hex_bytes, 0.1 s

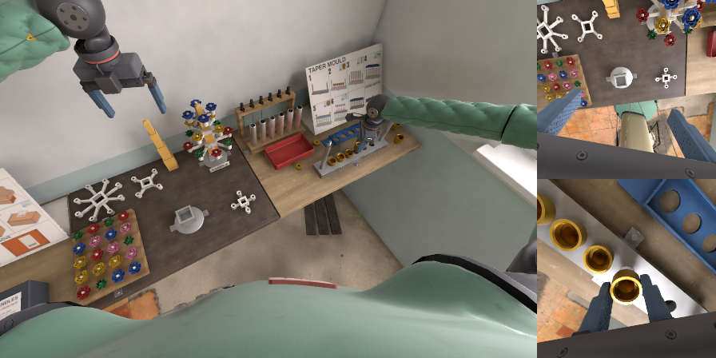R 391 770 639, -1 100 0, 16 0 99, 35. L -311 376 422, 0 100 0, 99 0 12, 110. Base. Camera 841, 0 85 52, 100 0 0

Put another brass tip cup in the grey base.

7FC803814800800800C51800800800800800800000800800800
